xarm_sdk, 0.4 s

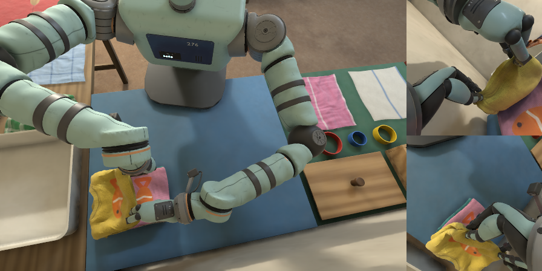R 503 -84 154, 18 -64 -74, -16 73 -67, 1, tips 10 27 105, 17 39 104, 5 43 106. L 604 -49 154, 18 -64 -75, -26 70 -67, 0, tips 12 -31 105, 17 -44 106, 3 -42 105. Base. Camera 604 85 681, -39 1 -92, -10 99 6
right.set_servo_cartesian([503.3, -83.8, 154.2, -138.1, 1.9, -166.1])
right.set_gripper_position(13)
right.move_thumb(9.6, 27.4, 105.3)
right.move_index(17.3, 39.1, 104.5)
right.move_middle(5.1, 43.4, 106.1)
left.set_servo_cartesian([604.5, -49.2, 153.8, -138.2, -2.0, -161.7])
left.set_gripper_position(0)
left.move_thumb(12.4, -31.0, 105.1)
left.move_index(16.6, -43.8, 105.8)
left.move_middle(2.9, -41.6, 105.3)
base.move(0.0, 0.0, 0.0)

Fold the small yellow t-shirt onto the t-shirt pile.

right.set_servo_cartesian([498.6, -66.8, 135.0, -137.6, 1.7, -166.1])
right.set_gripper_position(0)
right.move_thumb(15.2, 55.3, 94.2)
right.move_index(15.9, 25.7, 98.4)
right.move_middle(4.3, 33.9, 101.2)
left.set_servo_cartesian([599.2, -31.8, 134.4, -137.6, -1.8, -161.7])
left.move_thumb(15.5, -55.2, 94.6)
left.move_index(15.9, -27.5, 98.7)
left.move_middle(3.9, -34.5, 101.6)
